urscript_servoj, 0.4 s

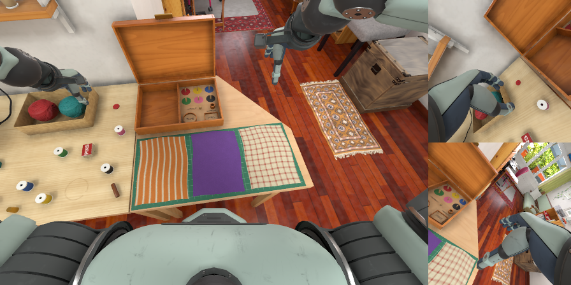R joints 151 31 58 112 65 -12 -12, 490 -145 1067, 0 0 -100, 100 0 0, 81, tips 13 -10 103, 18 89 104, 3 90 105, -11 90 102. L joints 151 65 38 109 66 7 -37, 495 396 957, -1 0 -100, -96 -28 1, 42, tips 13 -15 104, 20 -69 106, 5 -69 105, -8 -34 55. Torso joints 649. Base. Head 0 62. Camera 118 1 1363, 47 0 -89, 0 -100 0
servoj([2.6335, 0.5334, 1.0183, 1.9495, 1.1347, -0.2119, -0.2070]) # right
rq_move(0) # right
set_thumb([0.013, -0.010, 0.103]) # right
set_index([0.018, 0.089, 0.104]) # right
set_middle([0.003, 0.090, 0.105]) # right
set_ring([-0.011, 0.090, 0.102]) # right
servoj([2.6286, 1.1315, 0.6619, 1.9027, 1.1446, 0.1148, -0.6495]) # left
rq_move(122) # left
set_thumb([0.013, -0.015, 0.104]) # left
set_index([0.020, -0.069, 0.106]) # left
set_middle([0.005, -0.069, 0.105]) # left
set_ring([-0.008, -0.034, 0.055]) # left
set_torso([0.649])
set_base([0.000, 0.000, 0.0000])
set_head([-0.0011, 1.0836])

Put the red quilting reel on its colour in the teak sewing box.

servoj([2.6762, 1.3152, 0.5512, 1.8297, 1.1713, 0.2580, -0.7133]) # left
rq_move(96) # left
set_thumb([0.013, -0.008, 0.104]) # left
set_index([0.020, -0.071, 0.105]) # left
set_middle([0.005, -0.071, 0.105]) # left
set_base([0.000, 0.000, 0.0001])
